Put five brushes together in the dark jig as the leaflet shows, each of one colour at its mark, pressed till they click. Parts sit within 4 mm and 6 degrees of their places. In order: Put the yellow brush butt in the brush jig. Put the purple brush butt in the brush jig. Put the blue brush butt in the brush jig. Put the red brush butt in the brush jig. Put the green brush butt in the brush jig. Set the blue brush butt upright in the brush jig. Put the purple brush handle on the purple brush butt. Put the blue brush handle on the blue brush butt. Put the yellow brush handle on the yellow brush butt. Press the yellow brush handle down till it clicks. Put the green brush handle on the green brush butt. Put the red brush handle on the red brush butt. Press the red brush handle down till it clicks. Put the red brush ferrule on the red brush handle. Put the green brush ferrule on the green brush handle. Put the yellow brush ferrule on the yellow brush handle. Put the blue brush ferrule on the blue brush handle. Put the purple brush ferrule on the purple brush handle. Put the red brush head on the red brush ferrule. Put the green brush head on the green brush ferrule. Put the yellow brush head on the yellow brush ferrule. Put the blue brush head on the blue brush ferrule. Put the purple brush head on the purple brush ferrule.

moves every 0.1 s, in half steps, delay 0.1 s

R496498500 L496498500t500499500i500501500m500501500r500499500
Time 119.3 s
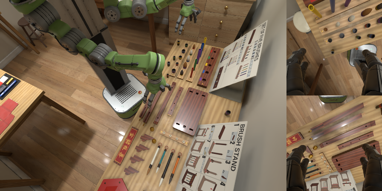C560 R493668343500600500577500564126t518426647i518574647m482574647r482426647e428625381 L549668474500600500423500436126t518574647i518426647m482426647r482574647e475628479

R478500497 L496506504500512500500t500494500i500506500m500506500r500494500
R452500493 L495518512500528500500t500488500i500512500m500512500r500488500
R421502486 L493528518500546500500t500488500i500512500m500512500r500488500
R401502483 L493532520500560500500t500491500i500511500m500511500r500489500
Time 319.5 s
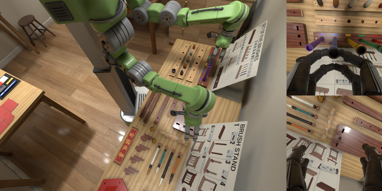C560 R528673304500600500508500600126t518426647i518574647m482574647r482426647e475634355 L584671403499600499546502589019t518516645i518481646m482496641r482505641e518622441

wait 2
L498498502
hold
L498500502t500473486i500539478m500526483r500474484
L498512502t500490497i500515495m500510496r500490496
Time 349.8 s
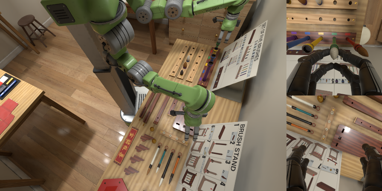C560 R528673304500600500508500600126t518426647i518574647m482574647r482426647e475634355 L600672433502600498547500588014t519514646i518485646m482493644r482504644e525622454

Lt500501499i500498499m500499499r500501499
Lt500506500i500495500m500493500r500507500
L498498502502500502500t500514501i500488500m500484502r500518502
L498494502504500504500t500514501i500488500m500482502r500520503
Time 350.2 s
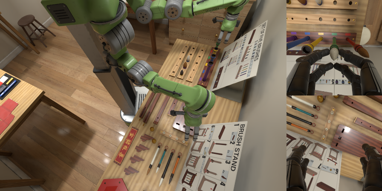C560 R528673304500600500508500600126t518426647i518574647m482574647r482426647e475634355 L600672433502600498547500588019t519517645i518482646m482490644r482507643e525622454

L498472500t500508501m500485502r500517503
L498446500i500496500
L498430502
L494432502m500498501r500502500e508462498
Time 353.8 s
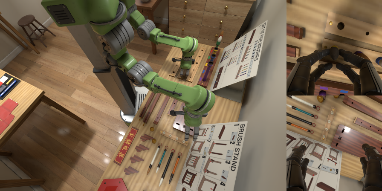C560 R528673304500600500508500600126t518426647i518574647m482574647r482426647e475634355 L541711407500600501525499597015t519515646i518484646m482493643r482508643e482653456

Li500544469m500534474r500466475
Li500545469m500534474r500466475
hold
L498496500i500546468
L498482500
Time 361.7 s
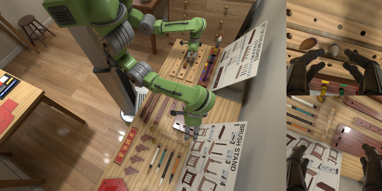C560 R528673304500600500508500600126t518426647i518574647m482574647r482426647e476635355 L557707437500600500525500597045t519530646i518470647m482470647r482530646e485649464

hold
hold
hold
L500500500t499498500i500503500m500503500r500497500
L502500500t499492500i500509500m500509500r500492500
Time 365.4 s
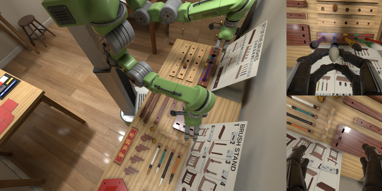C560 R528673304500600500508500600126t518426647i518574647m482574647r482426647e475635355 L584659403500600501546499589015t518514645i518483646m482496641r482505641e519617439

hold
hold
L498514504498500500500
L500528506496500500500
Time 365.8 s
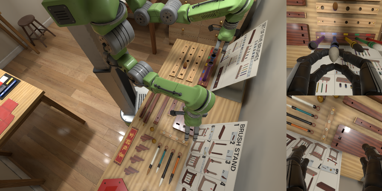C560 R528673304500600500508500600126t518426647i518574647m482574647r482426647e475635355 L584660403501600500546500589015t518514645i518483646m482496641r482505641e519619440

L498530508496500500500
L498522504
L498518502500500502500
L498516500502500506500
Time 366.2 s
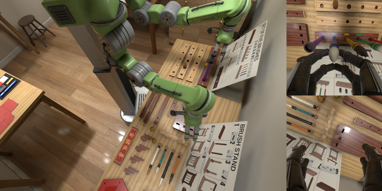C560 R528673304500600500508500600126t518426647i518574647m482574647r482426647e475635355 L584665403500600498546501589015t518514645i518483646m482496641r482505641e519623441

L498516502505500510500
L498516502504500508500
L498516504500500498500
L494516504493500488500
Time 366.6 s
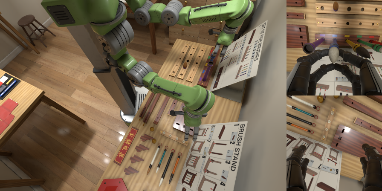C560 R528673304500600500508500600126t518426647i518574647m482574647r482426647e475635355 L584667403495600501546502589015t518514645i518483645m482496641r482505641e521621440

L492518506491500484500t500468481
L492520506493500486500
L496524504498500496500
L496528502502500506500
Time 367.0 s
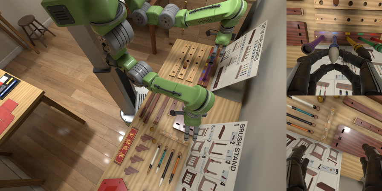C560 R528673304500600500508500600126t518426647i518574647m482574647r482426647e475635355 L584668403504600496546502589015t518514645i518483645m482496641r482505641e517627442

L496532502504500508500
L496532502504500506500
L498516502
L498502504
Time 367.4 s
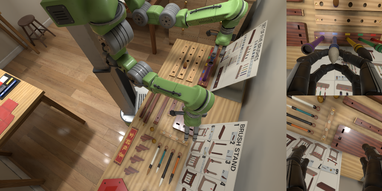C560 R528673304500600500508500600126t518426647i518574647m482574647r482426647e476635355 L584668403501600498546502589015t518514645i518483645m482496641r482505641e518625441

L500500504
L498500502
hold
hold
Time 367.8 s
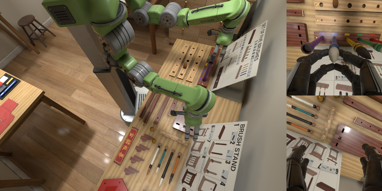C560 R528673304500600500508500600126t518426647i518574647m482574647r482426647e476635355 L585668403500600498546502589015t518514645i518483645m482496641r482505641e519624441

hold
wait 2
L498500502t500479490i500532484m500521487r500478487
Lt500496499i500506499m500504499r500496499
Lt500501500i500499500m500499500r500501500
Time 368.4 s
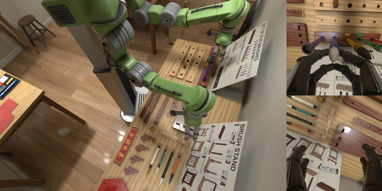C560 R528673304500600500508500600126t518426647i518574647m482574647r482426647e475635355 L584667403500600498546501589016t518515645i518483646m482496641r482506642e518624441

L498500502t500501500i500499500m500499500
Lt500502499i500499499m500499499r500501499
Lt500502500i500499500m500499500r500501500
L498498502502500500500t500508500i500493500m500488502r500511502
L496494502504500500500t500515501i500486501m500479504r500519504
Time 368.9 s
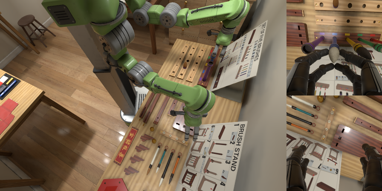C560 R528673304500600500508500600126t518426647i518574647m482574647r482426647e475635355 L584668403500600498546501589022t518518645i518480646m482493642r482508642e518624441

L496472502t500512501i500489501m500479504r500520504
L498450502i500493500m500485503r500515503
L494442504m500492501
L486452509
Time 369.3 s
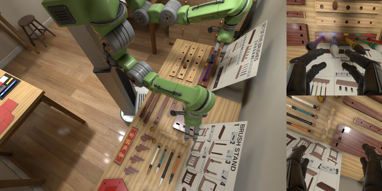C560 R528673304500600500508500600126t518426647i518574647m482574647r482426647e475635355 L584661403500600500546500589046t518531646i518469647m482472646r482529646e519620440

L469470518500496502500r500502500
L450490529500492502500m500499500
L430514540500488500500
L418532545500486500500
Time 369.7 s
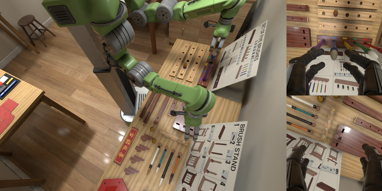C560 R528673304500600500508500600126t518426647i518574647m482574647r482426647e475635355 L577656407501600500543500590047t518531646i518469646m482469646r482531647e514617443

L416548547500484502500
Re502498500 L422560544500482504500e434560538
Re500498500 L432572540502484504500e442578533
L440582535502488502500e446576531
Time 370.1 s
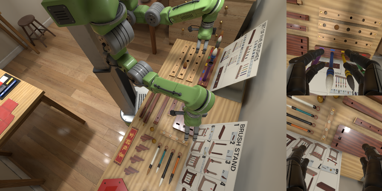C560 R528673304500600500508500600126t518426647i518574647m482574647r482426647e475635355 L561666416501600499532500595047t518531646i518469646m482469646r482531647e498626452

L448590529502492502500
L457596524500494502500
L469598518500496502500
L479600513
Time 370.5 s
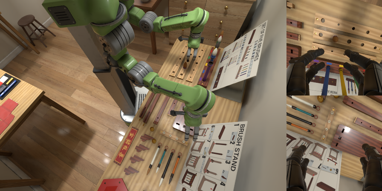C560 R528673304500600500508500600126t518426647i518574647m482574647r482426647e476635355 L551685421500600500526500596047t518531646i518469646m482469646r482531647e487641458

L488598507500498500500
L494594504
L498576502
L498554502
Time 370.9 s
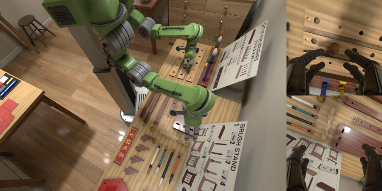C560 R528673304500600500508500600126t518426647i518574647m482574647r482426647e476635355 L549705422499600500525500597047t518531646i518469646m482469646r482531647e483652460

L498528502
hold
hold
hold
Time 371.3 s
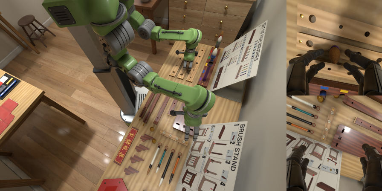C560 R528673304500600500508500600126t518426647i518574647m482574647r482426647e476635355 L549711422500600500525500597047t518531646i518469646m482469646r482531647e483655461

L500498500
hold
Lt500495500i500505500m500505500r500494500
L502500502t500489500i500511500m500510500r500489500
Lt500488500i500512500m500511500r500488500
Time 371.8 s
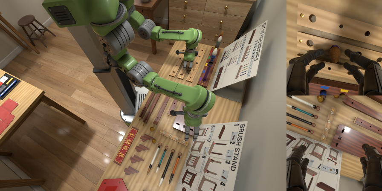C560 R528673304500600500508500600126t518426647i518574647m482574647r482426647e476635355 L549711422500600500525500597046t518530646i518469646m482470646r482531647e483655461

Lt500488500i500512500m500511500r500488500
Lt500489500i500512500m500511500r500488500
L498498502t500497499i500505498m500505499r500494498
Lt500484492i500523489m500521490r500479489
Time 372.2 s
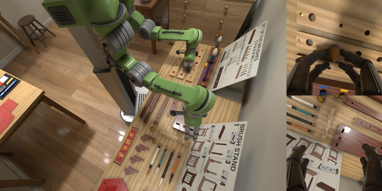C560 R528673304500600500508500600126t518426647i518574647m482574647r482426647e476635355 L550711422500600500525500597022t518518647i518480647m482481646r482518647e483655460

Lt500472484i500540475m500535478r500465477
Lt500466479i500546468m500538472r500462472
Li500545469m500531477r500470478
Lt500466479i500547468m500533476r500468477
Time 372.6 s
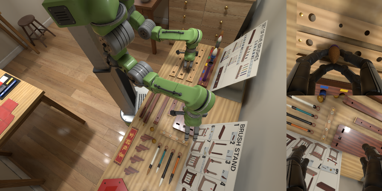C560 R528673304500600500508500600126t518426647i518574647m482574647r482426647e476635355 L550711422500600500525500597018t518516646i518483646m482494641r482504640e483655460

Lt500467480m500533477
L498490500
L498476500
L498456500
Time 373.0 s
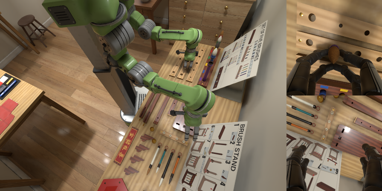C560 R528673304500600500508500600126t518426647i518574647m482574647r482426647e476635355 L550710422500600500525500597017t518515645i518482646m482494641r482504641e483655460

L500434500
L504416496
L508406492500502500500
L511402487
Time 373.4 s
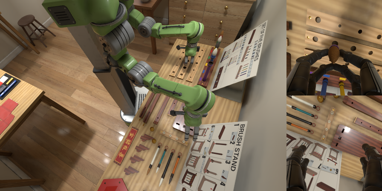C560 R528673304500600500508500600126t518426647i518574647m482574647r482426647e476635355 L550698421500600500525500597017t518515645i518482646m482494642r482504641e484650460

L515402481500504502500
L521404473500504502500
L526406467500506500500
L530412458500508500500
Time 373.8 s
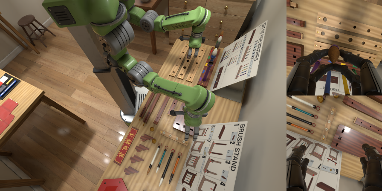C560 R528673304500600500508500600126t518426647i518574647m482574647r482426647e476635355 L553678417500600500528500596017t518515645i518482646m482494642r482504641e490637456

L533416452500510500500
L539424448500512500500
L545432441500514500500
L549446435500516500500
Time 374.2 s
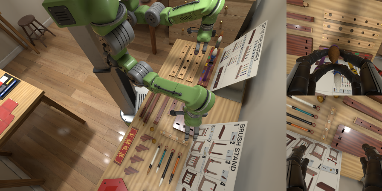C560 R528673304500600500508500600126t518426647i518574647m482574647r482426647e476635355 L561661407500600500534500594017t518515645i518482646m482494642r482504641e500623448

L550460433498516498500
L547478437498512498500
L539496448498508498500
L528516462498506498500
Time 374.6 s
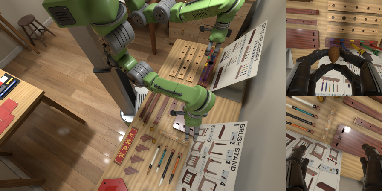C560 R528673304500600500508500600126t518426647i518574647m482574647r482426647e475635355 L571652394499600501544500590017t518515645i518482646m482494642r482504641e512613437

L517530479498504496500
L508530492
hold
L498504502
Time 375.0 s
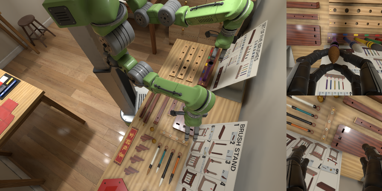C560 R528673304500600500508500600126t518426647i518574647m482574647r482426647e475635355 L576657388500600501546500589017t518515645i518482646m482494642r482504641e516615432

hold
hold
L498516504496500500500
L500528506494500500500
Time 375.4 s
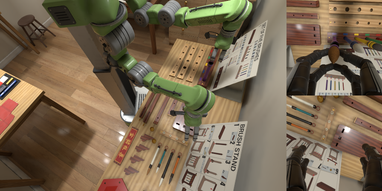C560 R528673304500600500508500600126t518426647i518574647m482574647r482426647e475635355 L576657388500600500546500589017t518515645i518482646m482494642r482504641e516616432

L498530506
L498520504
L498518502502500502500
L498516502502500506500
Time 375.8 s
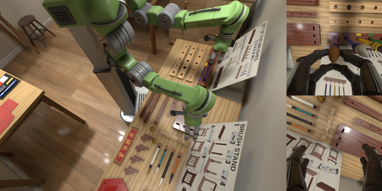C560 R528673304500600500508500600126t518426647i518574647m482574647r482426647e475635355 L576662388500600498546502589017t518515645i518482646m482494642r482504641e516621434

L498518502504500508500
L498518502504500508500
L498516502500500500500
L494516504493500490500
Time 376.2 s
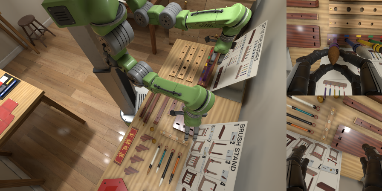C560 R528673304500600500508500600126t518426647i518574647m482574647r482426647e475635355 L576665388496600500546502589017t518515645i518482645m482494642r482504641e518619432

L492518506491500484500
L492522508493500484500
L496528506498500494500
L498530504502500506500
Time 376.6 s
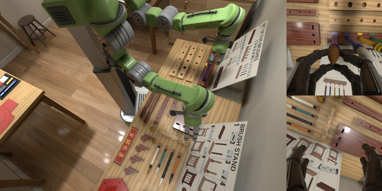C560 R528673304500600500508500600126t518426647i518574647m482574647r482426647e476635355 L576665388504600495546502589017t518515645i518482645m482494642r482504641e514625435

L498534502505500510500
L496532504504500506500
L498518504
L498502504
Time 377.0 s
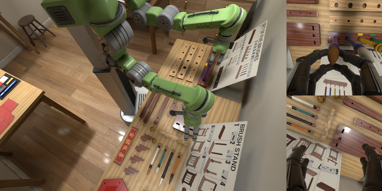C560 R528673304500600500508500600126t518426647i518574647m482574647r482426647e476635355 L576666388501600497546503589016t518514644i518482645m482494642r482504641e516623434

L500500502
L498500502
hold
hold
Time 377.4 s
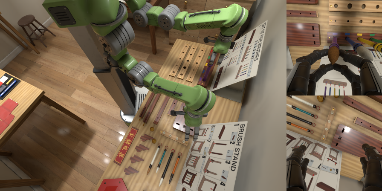C560 R528673304500600500508500600126t518426647i518574647m482574647r482426647e476635355 L577665388500600497546502589017t518515645i518482645m482494642r482504641e516622434

hold
hold
hold
Lt500471485i500542475m500529481r500472481
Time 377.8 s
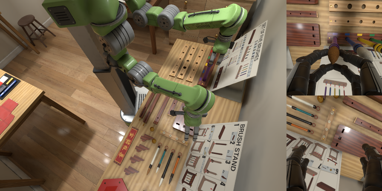C560 R528673304500600500508500600126t518426647i518574647m482574647r482426647e475635355 L576665388500600497546502589017t518515645i518482646m482494642r482504641e516622434

L498500502t500487495i500520493m500513494r500487494
Lt500501500i500500501m500501500r500500501
Li500499500m500499500r500501500
Lt500501499i500499499m500499499r500501499
L498500502t500501499i500499499m500499499r500501499
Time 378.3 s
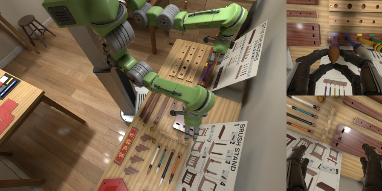C560 R528673304500600500508500600126t518426647i518574647m482574647r482426647e475635355 L576665388500600497546502589021t518517645i518480647m482493643r482506642e516622434

L498498502504500500500t500504500i500497500m500496500r500504500
L498494502506500500500t500513501i500489500m500484503r500517503
L496474500t500516502i500486501m500479504r500523505
L496450502502500500500t500511501i500490500m500481503r500521504
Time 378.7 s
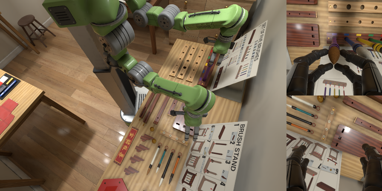C560 R528673304500600500508500600126t518426647i518574647m482574647r482426647e475635355 L576665388500600500546500589029t518522645i518477646m482488643r482510642e516621433

L492438504m500487502r500514502
L485446511i500499500
L473466518
L459488524
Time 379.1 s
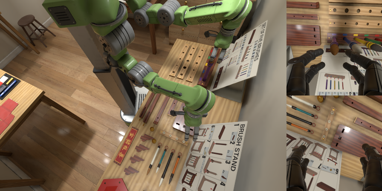C560 R528673304500600500508500600126t518426647i518574647m482574647r482426647e475635355 L575655389500600501546499589050t518533646i518467646m482469646r482531646e515614433

L446516531
L436536536
L430554538
L430564538
